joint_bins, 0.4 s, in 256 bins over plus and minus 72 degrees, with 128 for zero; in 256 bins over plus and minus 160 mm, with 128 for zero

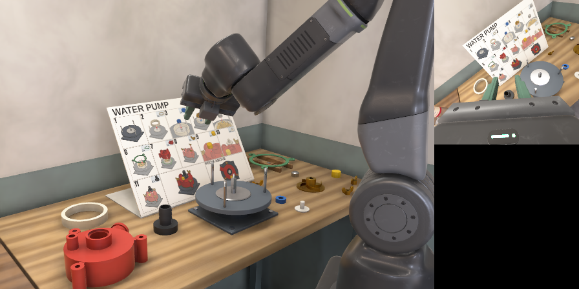R joints 1 8 125 -88 32 -48, 478 -128 287, 60 -54 -59, -77 -59 -25, 36. Torso joints 441. Base. Camera 36 652 484, 43 -86 -28, -89 -46 1

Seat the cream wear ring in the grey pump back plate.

121 153 109 142 124 108 83 128 128 128 128
